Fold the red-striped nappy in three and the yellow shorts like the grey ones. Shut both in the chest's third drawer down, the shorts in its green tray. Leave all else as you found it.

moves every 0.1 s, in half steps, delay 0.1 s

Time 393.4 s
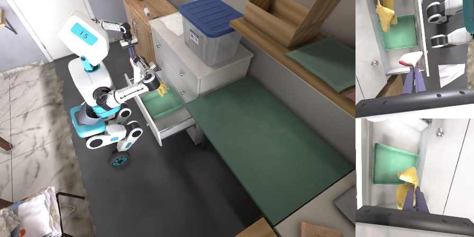C554 R455775541542588522577453542008e456701459 L400757588500600500412500453005e332699620

R509536535507500491500 L496540501e494510503
R512540531507500489500e494518533 L496540501
R512542529505500489500 L498538500
R514542526505500491500 L498538498
R513544524507500491500 L498536500
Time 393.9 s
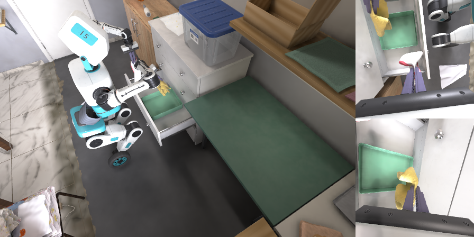C554 R457786551550582526573443539008e455706469 L399768588500600500412500453005e331703621

R515544522507500491500 L496536501
R515544522505500491500 L496536501
R517546520505500491500 L498536498
R517544518505500493500 L496536499500500500500
R519544518503500494500 L495538497
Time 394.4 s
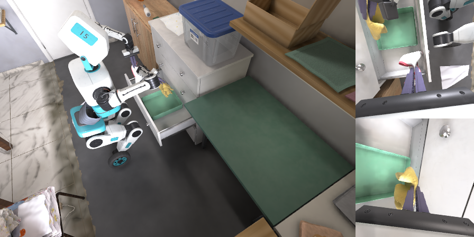C554 R462798557556577530568436536008e454716475 L398778588500600500412500453005e331707622

R521542517503500494500e493526519 L495536497
R522540513503500495500 L494536497
R520536511 L489534495
R519534509502500498500 L487532494500500498500
R517530510 L487528494502500498500
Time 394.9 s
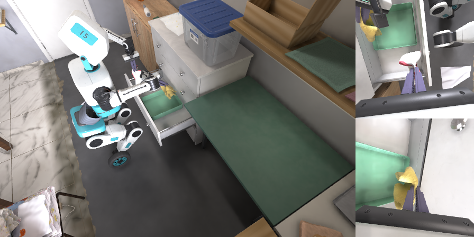C554 R467810561560574532565432535008e452724479 L396789587500600500412500453005e331711623

R515526508502500498500 L487524492502500498500
R513522508 L487520492
R511518507502500498500 L487518494500500498500
R511514505 L487514494e494500499
R509510505 L489510493
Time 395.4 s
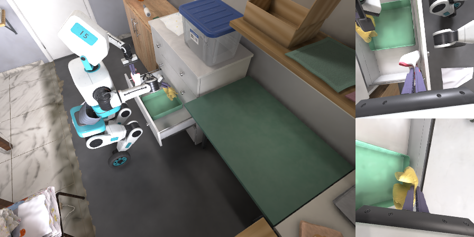C554 R471817563561573532564431534008e451730481 L393795585502600501412502453005e328714624

R506506503 L491506495502500498500
R502504502 L494506497
L496504499
hold
hold
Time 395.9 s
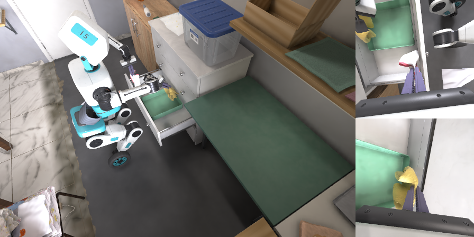C554 R473819564561572532564431534008e451731481 L390797584503600502412504452005e327714624

hold
R502502500
R502504500 L500502500
R500508500 L500504500
R498510500 L500506502
R498516500 L500508502
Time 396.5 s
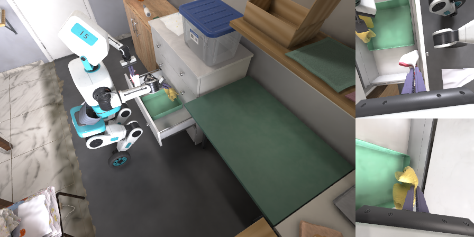C554 R473820564561572532564431534008e450732481 L390798584503600502412504452005e327714624

R498520500500500500500 L502512502502502498500
R496524499498500502500e496508503 L505514503
R495526497499500504500e495508507 L509512505502500498500
R494526497499500504500 L517512510501500496500
R491526495499500504500 L524510513503500494500
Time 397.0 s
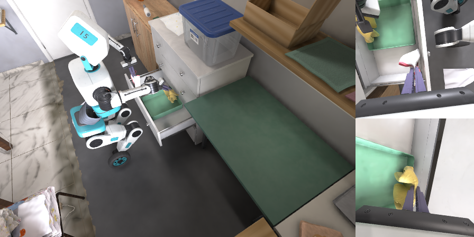C554 R472827564559574532565433535008e449735482 L392801585505600503412506453005e327715624

R489522493497500505500 L526510515503500494500
R487516492497500506500 L528510514503500494500
R485514492497500506500 L526512515503500494500
R485514492497500506500 L524514515503500494500
R485512492497500505500 L524516515503500494500
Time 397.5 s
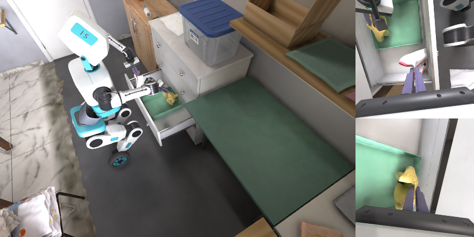C554 R469832562556578530569437536008e449738482 L398804589510599505413511453005e330717624

R487512492499500504500 L524516513503502494500
R487512494499500504500 L524516513503502494500
R487512494497500505500 L524516513503500495500
R487512494497500505500 L524518513503500495500
R489512493499500504500 L524520511503500494500
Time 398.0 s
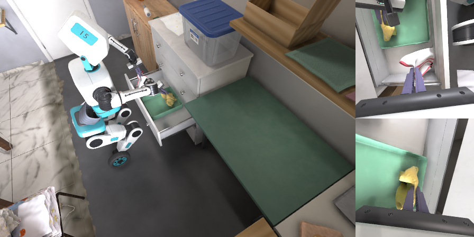C554 R465836560551581527572442539008e449739482 L406809593515598508413517454005e333719623

R487512494499500506500 L522518513503500494500
R487512494497500506500 L522518511503500494500e510502499
R487512494497500505500 L522520511503500494500
R485512494499500504500 L522520511
R485512492499500504500 L520522511501500496500
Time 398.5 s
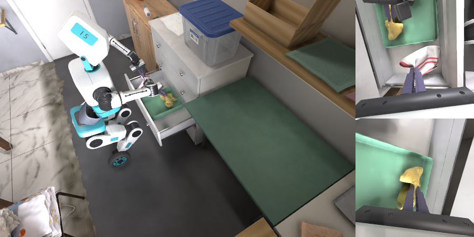C554 R461839558547584525574446540008e449741482 L412815596520597511414523454005e337721623

R487512492497500505500 L520522511503500495500
R487512494497500506500e499498504 L519522509503500495500
R487512494497500506500 L519522509503500495500
R489512491 L517522510503500495500
R487512492499500504500 L517522508501500496500
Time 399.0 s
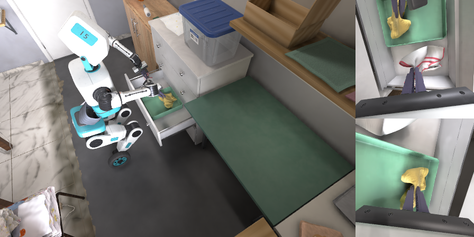C554 R458843556543587523577451541008e448741482 L417821599524596513415527454005e340725622

R489510493499500504500 L516518510501500496500
R491508495497500505500 L513516508501500496500
R492506497 L511512505
R494504497 L506510503502500498500
R495504497500500502500 L505508503
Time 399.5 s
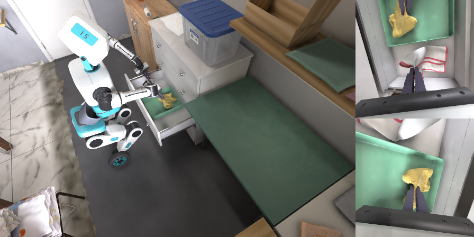C554 R455845555541589522578454542008e448743482 L421826601527595514416530455005e343728621

hold
L502500500
L502500500
hold
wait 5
R498500500 L502502502
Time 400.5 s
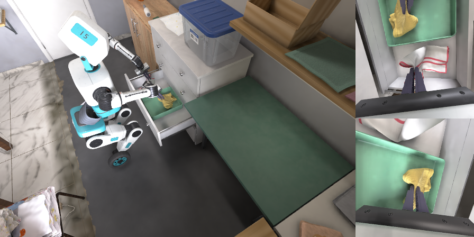C554 R455846554540589522578454542008e448743481 L421827601527595515416531455005e343728621

R498502498498502502500 L505504503
R496504499 L504506501
R496504499498500502500 L506508503502500498500
R494504497 L509510505
R493506495499500504500 L511512505502502498500
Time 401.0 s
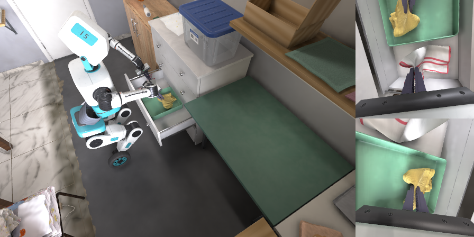C554 R454846554539590521579456542008e448743482 L423828602528595515416532455005e344729621

R491508495499500504500 L513514504
R491506495499500504500 L513516506501500496500
R489508495497500505500 L516518510501500496500
R489508495497500506500 L517520510
R487510494497500506500 L519522509501502496500e515506494
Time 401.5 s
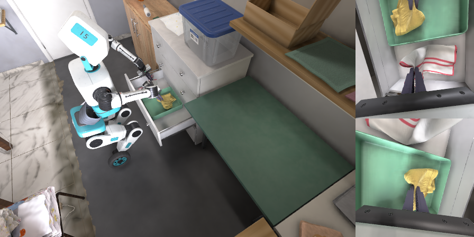C554 R451849553535592519581460543008e448744481 L427833604530594516417534456005e346732620

R489510493497500505500 L519522507e513506494
R487510494497500506500 L517522510501500496500
R487510494497500506500 L517524510502500498500
R489510493497500506500 L517522510502500498500
R489510493497500506500 L519522509
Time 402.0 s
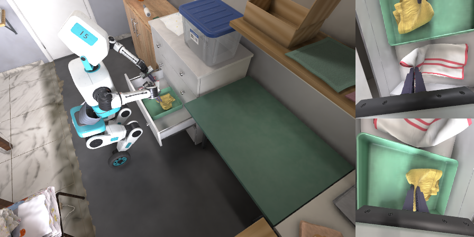C554 R448851551530594516583466545008e447746481 L432839607532593517417537457005e351735618

R491508493497500505500 L519524509502502498500
R489508493497500505500 L519522509
R487508494497500506500 L517522508
R489510493497500506500 L517522510
R489510493497500506500 L517522510500502500500
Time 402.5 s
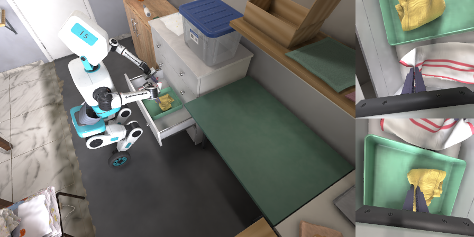C554 R445854549525596513584471546008e447747481 L437846609533593517417538458005e355739615

R489508495497500506500 L517524510
R489508495497500506500 L519522509
R489508495497500506500 L517522510
R489508495497500506500 L517522508
R491508495 L515522508
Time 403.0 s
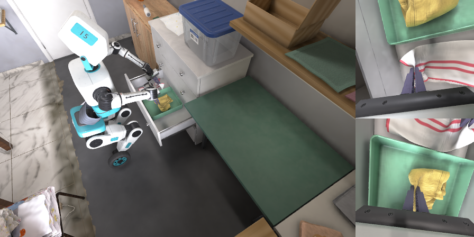C554 R442856548520597511586478546008e447749481 L442852612533593517417537458005e360744611

R493508495499500504500 L513522506
R495508497 L513518506500502498500
R496506499498500502500 L511516505
R495506497 L509514505
R495506497 L508512503
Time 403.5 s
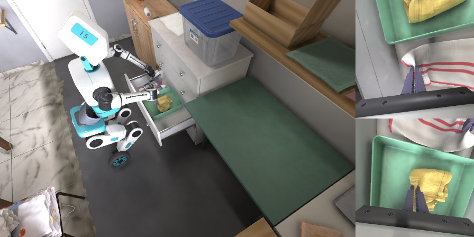C554 R441858547517598510586480547008e446750481 L445858613534593516417538459005e363749608

L505512503
R496504499498500502500 L502510502
L502506500
R498504498
L500502500
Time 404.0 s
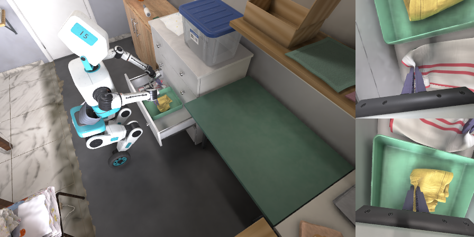C554 R440859547517598509586481547008e446751481 L446860614534593516417538459005e364751606

hold
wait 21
R498502498498502502514 L500500500502500500514
R498502498497502505530 L502500500502500498528
R491502495495500509500e499496506 L506498501503500494500
R487502494493500511538 L509496505503500492540
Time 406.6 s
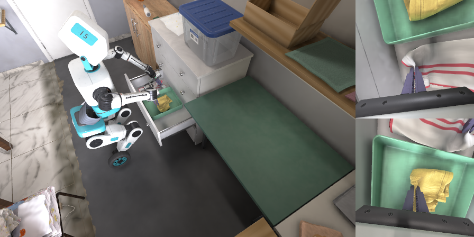C554 R440859547516598508587482546014e446751481 L447860613535592517417539459005e364751606

R489498493494500513500 L513492506503500492500e502494502
R485500492494500513508 L513492506505500493520
R487500492495500511500 L513492504503500494500
R487498494497500508500 L509496505501500496500
R489500493 L507496505502500498500
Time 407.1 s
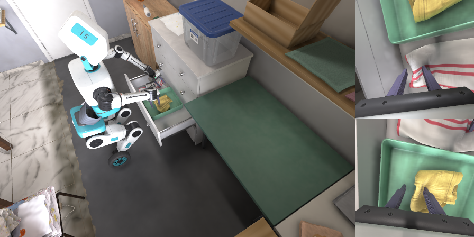C554 R436859545505600503588494547060e446751481 L450858615541589520420546460050e364750606

R491502495 L506496503
R495500497
R500500498498500500500
R500500500
hold
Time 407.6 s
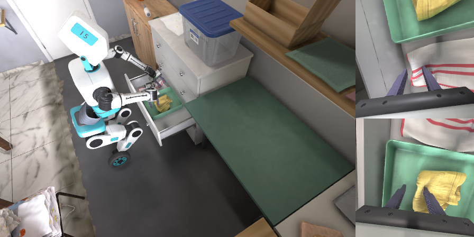C554 R434859543503600502588496547060e446751480 L451857616542588521421547461050e364750606

hold
R500498500 L500498500
R500492500 L498494498500500500503
R500484500 L496486499
R500476500 L494480497498500502505
R500466500 L489472495499500504500
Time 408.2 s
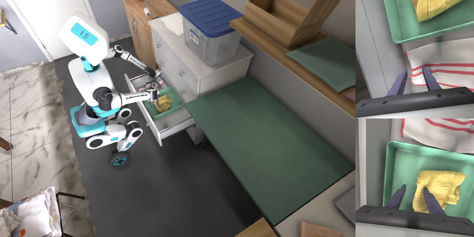C554 R434857544503600501588497547060e446750480 L450856615542588521421547461050e364749607

R502460502500500500503 L487464492499500504508
R506454501 L483460490497500506500
R508454499500500500505 L479458491495500509503
R510454503500500502500e513468492 L476456487495500509500
R514454502498500502503e510468499 L474458485495498511503
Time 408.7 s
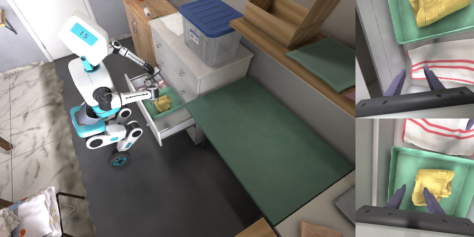C554 R435846544503600502588496547064e450743478 L446846613537591519418542460061e360742612

R518456501 L472460488493498511500
R518458501498500502500 L472460488493498511500e489464512
R518458501 L470458488493498511500
R518458501498500502500 L470458486494498513504
R516460502 L472464488494498513500
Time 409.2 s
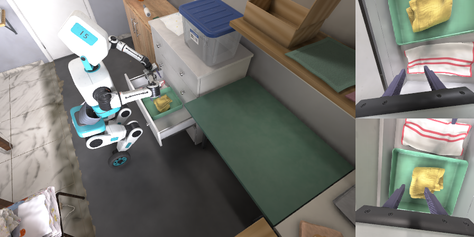C554 R440833544501600501588498547067e453736476 L438834610528595514416532457064e356732616

R516464502500500502503 L476466489495498511500
R512472500 L481472493497498506500
R510478501 L485478494497500506500
R506486501498500500500 L489486495
R504490501 L494492497498500502500
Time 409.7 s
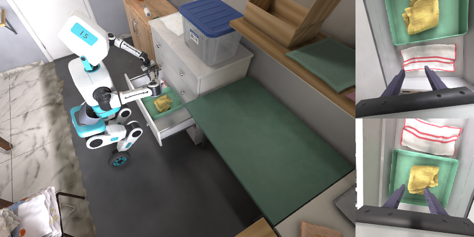C554 R444825545500600501588500547067e454732474 L433826607520597511414523454068e353727617

hold
hold
hold
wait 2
R500496500 L500496500
R500486500e500480500 L500484500e502482500
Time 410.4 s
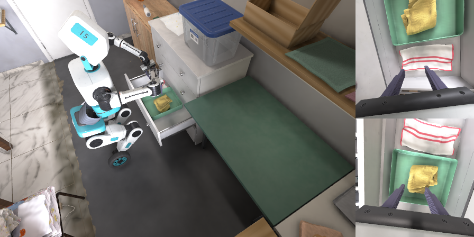C554 R445823545500600500588500547070e454731475 L431824607519598510414521454068e353727618

R500470500e500464502 L500468500e502466498
R500456500e500458500 L500456500e502458500
R500448500e500452498 L500450500e498454500
R500448500e500450498 L500448500e498454500
R500454498e500456500 L500454500e500454500
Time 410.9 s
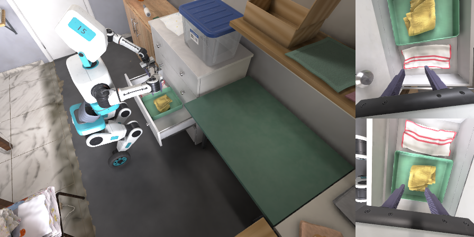C554 R445815545500600500588500547070e454721474 L431816607518598510414521454068e353717618

R500460498e500458500 L500460500e502456500
R500460500e500460500 L500460500e502458500
R498462500e500462500 L500462500e500462500
R500466500e500464500 L500466500e502466500
R500476500e498472502 L500476502e502472500
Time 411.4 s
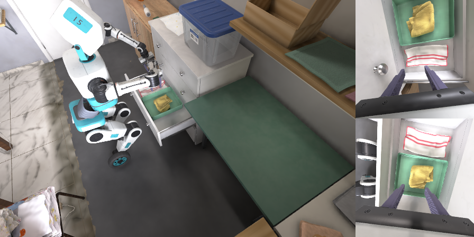C554 R444801545500600500588500547070e454709474 L431802606519598510414521454068e353705618

R500488500e498486502 L500488500e506482497
Re499492504
hold
hold
hold
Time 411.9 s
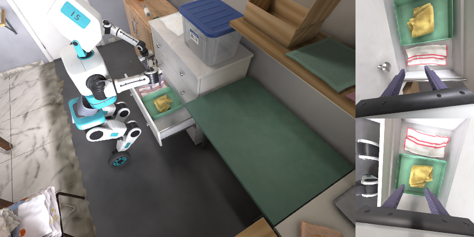C554 R445798545500600500588500547070e454705475 L431799606518598510414521454068e353701618

R500500498
R497500494500500500496 L498498500
R494500487 L496498499
R493500481500500500491 L494496499500500502500
R492502475 L490496497
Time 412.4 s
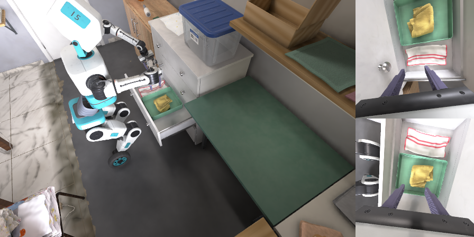C554 R444798543500600500588500547070e455705474 L431799606519598510414521454068e353701618

R490502469500500500487 L487496496
R485502464 L485494496498500502500
R484502456500500500491 L485492494
R483504450 L483492492498498502500
R480504446500500500492 L481490493
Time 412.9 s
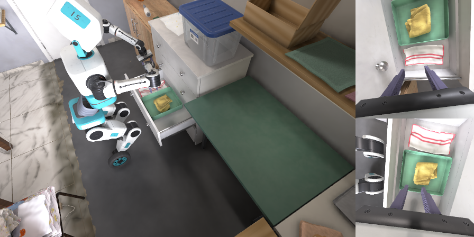C554 R441799534500600500588500547044e457704466 L427797605517598509413519454068e351700619

R480504446 L481490495498500502500
R480506446500500498492 L481490493
R478508444 L479492493498500502500
R478506444500500500493 L479492493
R480506444500500500500e505494461 L481492493499500504500
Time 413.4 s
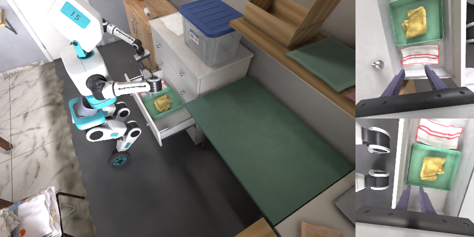C554 R435800519502600501588498547028e460703454 L422795603515599508413517453068e346698620

R478508446500500500493e503494465 L481490495
R478508446 L481490493498500502500
R478508446500500498495 L479492495498500502500
R478510446 L479492495
R480510446500500500492 L481492493498500502500
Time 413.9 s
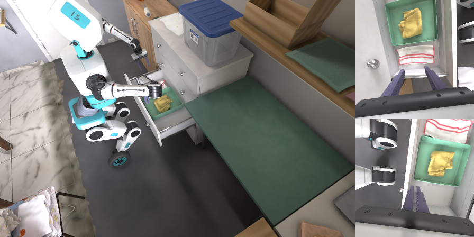C554 R429802503503600502588497547008e461703443 L416792601513599507413514453068e343697621

R480512444500500498500 L481490493499500504500
R479516448 L481490493
R478524455502500498500 L479492493498500502500
R478532461503500495500 L479492493498500502500
R482542470503500494500 L481490493e490488501
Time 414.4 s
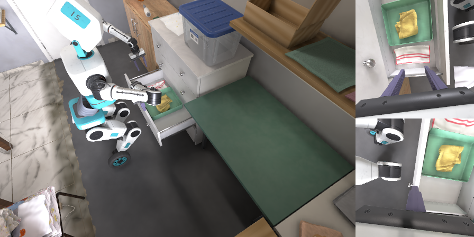C554 R423807489504600503588495547000e460707432 L411790599511599506413512453068e339696622

R487548482503500494500e486556488 L481490495498500502500
R495550491503500494500 L481492495499500504500
R502548498503500492500 L483494494
R505542503503500494500 L487494496
R507534505503500495500e489532493 L487494496498500502500
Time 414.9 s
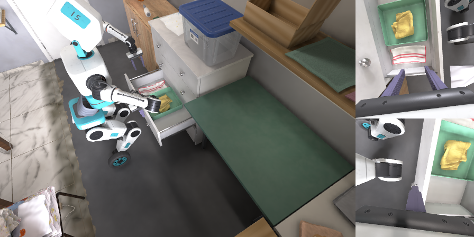C554 R421820485511599506587487547000e457719430 L405788598508600505412510453068e335694623

R509526505503500495500e489528491 L489494495
R508520503503500495500e491522491 L494496499
R505514503e493514495 L496498499
R504508501e498504498
R502504502e498502500 L498500500
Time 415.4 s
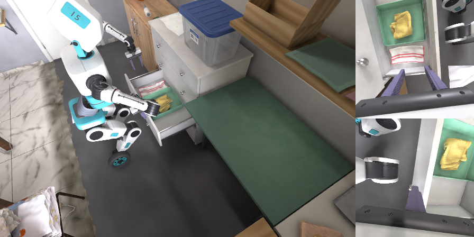C554 R422826485515599508587483546000e455726429 L403786597508600504412509453068e333694623

hold
hold
hold
R502500500
R504500501500500498500
R506500503
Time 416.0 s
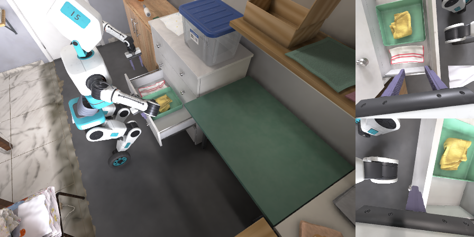C554 R423827486515599509587483546000e455726429 L403786597507600504412509453068e333693623

R509500507502500498500
R515500508
R519500509501500496500
R530500514503500494500
R539500519505500491500
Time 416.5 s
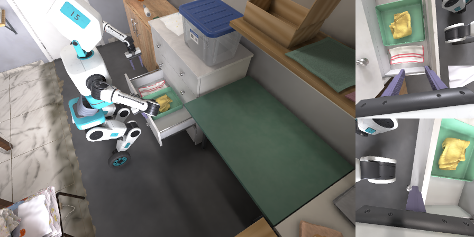C554 R425827487517598509586481546000e455726429 L403786597508600504412509453068e333693623

R541500521507500489500
R543500522506500487500
R548500524508500485500
R552500527508500483500
R552500527508502483500e503500510
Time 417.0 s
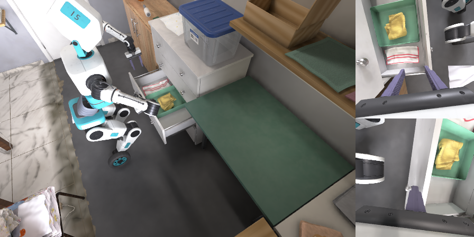C554 R433827492524596514585472546000e455726429 L403786597507600504412509453068e333693623

R552500527510500483500
R552500527510500483500
R552500527508500485500
R552500527508500485500
R552500527508500483500
